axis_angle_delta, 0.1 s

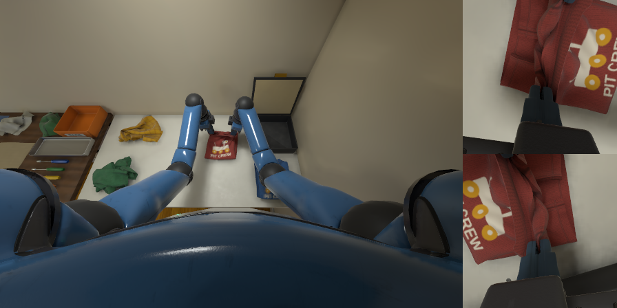R 592 -10 100, 6 20 -98, 99 -14 3, 4. L 601 114 100, 2 -21 -98, -100 4 -3, 2. Base. Head 0 63. Camera 93 0 811, 46 0 -89, 0 -100 0

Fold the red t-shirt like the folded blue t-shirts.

right position: 1.5 -0.2 -1.5; rotation: 0.00 0.99 -0.12 4.0; gripper: 0.1
left position: 1.5 0.0 -1.5; rotation: 0.12 0.99 0.00 4.0; gripper: 0.1
base: 0.0 0.0 0.0
